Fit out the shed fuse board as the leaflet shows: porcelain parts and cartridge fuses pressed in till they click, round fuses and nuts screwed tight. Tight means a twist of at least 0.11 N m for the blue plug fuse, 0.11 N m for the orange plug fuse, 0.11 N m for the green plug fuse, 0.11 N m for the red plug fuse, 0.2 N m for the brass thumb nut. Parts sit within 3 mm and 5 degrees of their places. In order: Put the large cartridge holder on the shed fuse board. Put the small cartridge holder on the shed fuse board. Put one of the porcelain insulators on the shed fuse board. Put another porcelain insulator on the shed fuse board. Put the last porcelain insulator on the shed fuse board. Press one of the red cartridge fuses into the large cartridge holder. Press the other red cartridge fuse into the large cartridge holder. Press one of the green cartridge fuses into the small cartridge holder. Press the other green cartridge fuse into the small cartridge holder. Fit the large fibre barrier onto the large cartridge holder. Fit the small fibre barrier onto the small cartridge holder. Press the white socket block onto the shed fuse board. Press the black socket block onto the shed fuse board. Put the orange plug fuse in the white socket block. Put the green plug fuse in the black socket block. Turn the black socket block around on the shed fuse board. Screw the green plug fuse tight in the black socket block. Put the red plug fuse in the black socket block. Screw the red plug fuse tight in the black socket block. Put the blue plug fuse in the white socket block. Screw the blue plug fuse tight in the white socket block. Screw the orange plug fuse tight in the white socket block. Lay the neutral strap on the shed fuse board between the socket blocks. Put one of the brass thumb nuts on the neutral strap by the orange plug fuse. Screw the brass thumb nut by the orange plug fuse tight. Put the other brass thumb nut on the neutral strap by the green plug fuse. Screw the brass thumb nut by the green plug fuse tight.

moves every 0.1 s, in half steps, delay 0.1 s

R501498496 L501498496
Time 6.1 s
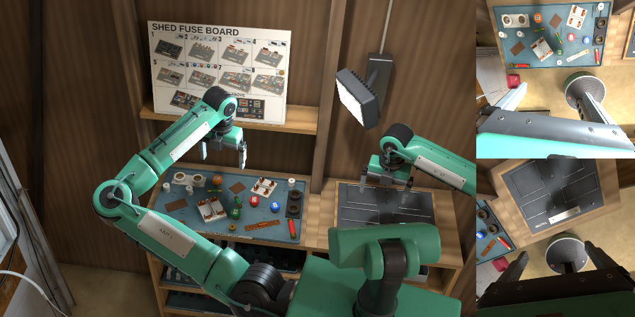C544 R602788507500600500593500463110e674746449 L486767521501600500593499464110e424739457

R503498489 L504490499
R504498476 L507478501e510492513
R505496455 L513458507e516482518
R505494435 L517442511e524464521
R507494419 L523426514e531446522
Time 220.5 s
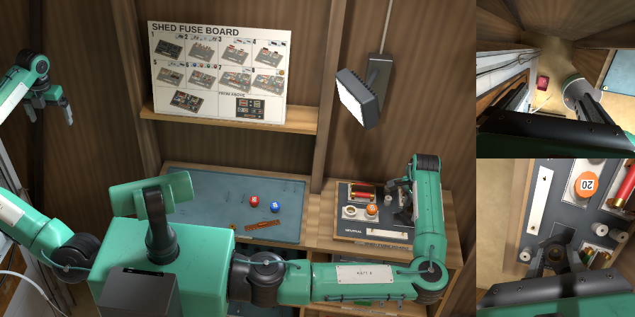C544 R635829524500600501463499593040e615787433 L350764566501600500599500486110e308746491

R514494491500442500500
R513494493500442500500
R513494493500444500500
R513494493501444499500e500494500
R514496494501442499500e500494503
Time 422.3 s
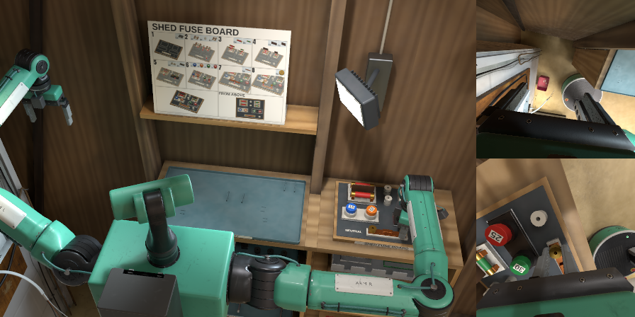C544 R628837511499600501451501413022e613785418 L350764566501600500599499486110e309746491

R500498497500624500500
R500498497500622500500
R500498497500622500500
R500498497501622501500
R499498496501624501500
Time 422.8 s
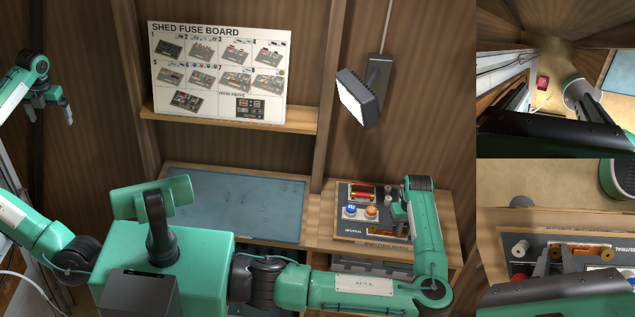C544 R628837511500600501400500505022e613785418 L350764566501600500599499486110e310746491

R499498496500622500500
R499498496499622501500
R499498496500622503500
R499498496501622501500
R499498496500610500500
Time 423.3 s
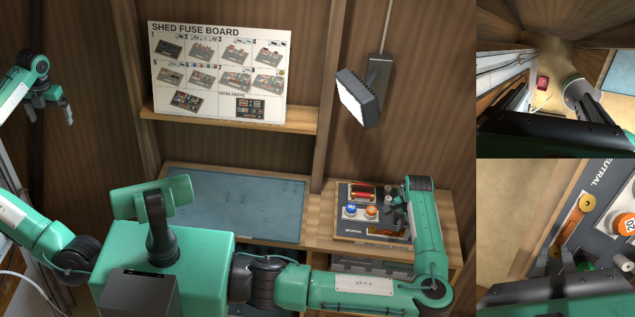C544 R628837511499600502460498592022e613784418 L350764566501600500599500486110e310746491

R499498496500588500500
R497498497500562500500
R497498497500540500500
R497498497501524501500
hold
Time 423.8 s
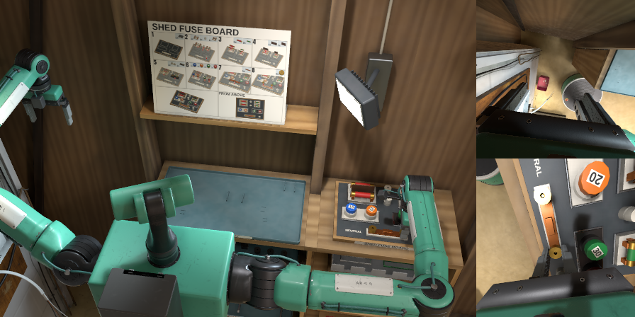C544 R628837511500600501520499598022e613784418 L350764566501600500599500486110e310746491

hold
R499500496
R499502496500502500510
hold
hold
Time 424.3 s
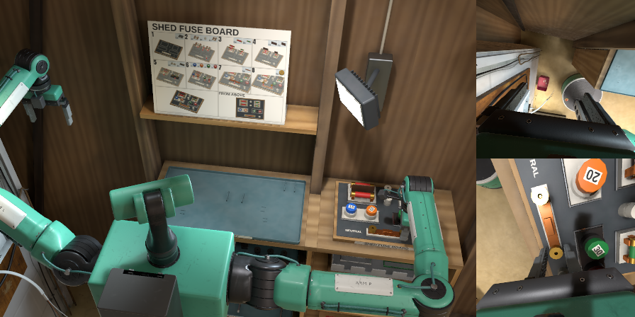C544 R628838511500600502523498597032e613784418 L350764566501600500599499486110e310746491

hold
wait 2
R499496499
R499480499
R499460496500500500516
R497434480e500502489
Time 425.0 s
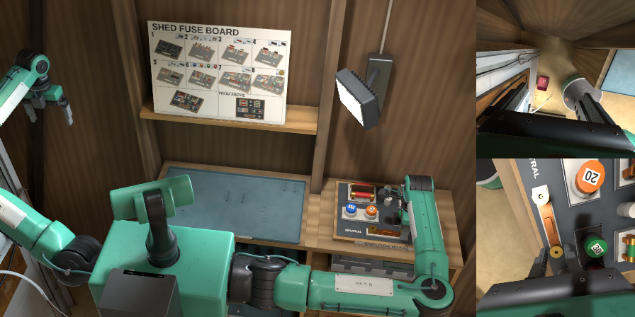C544 R628836511500600502523498597032e613784418 L350764566501600500599500486110e310746491

R493416462500500500530
R490406442
R488412427
R487422428
R488436438
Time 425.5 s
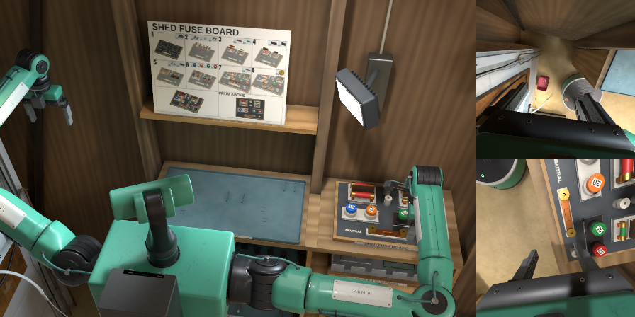C544 R626814498500600502523498597071e611780408 L350764566501600500599499486110e309746491

R491454452499500501500
R494468466
R496482482
hold
hold
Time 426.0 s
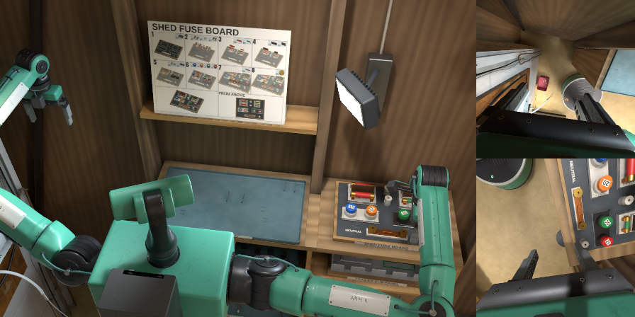C544 R624805489499600502523498597071e607775400 L350764566501600500599499486110e310746491

hold
hold
hold
hold
hold
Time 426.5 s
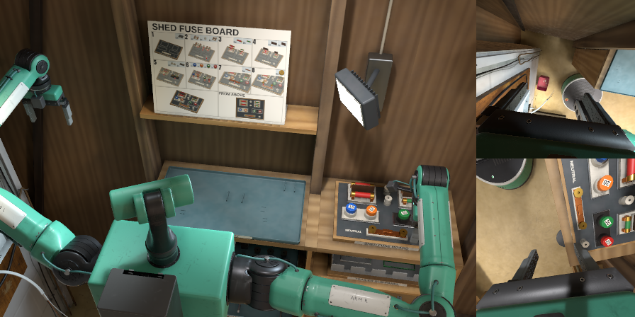C544 R624805489499600501523499597071e607775400 L350764566501600500599499486110e310746491

hold
hold
hold
hold
hold
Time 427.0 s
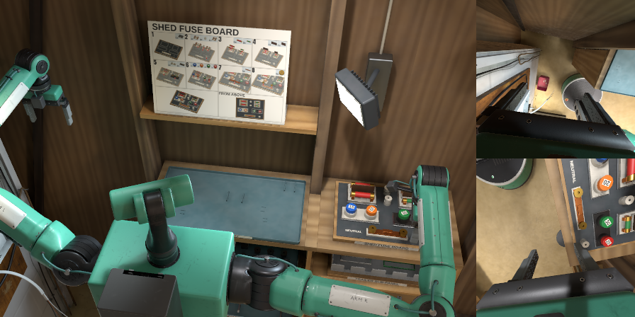C544 R624805489499600501523499597071e607775400 L350764566501600500599499486110e310746491

done
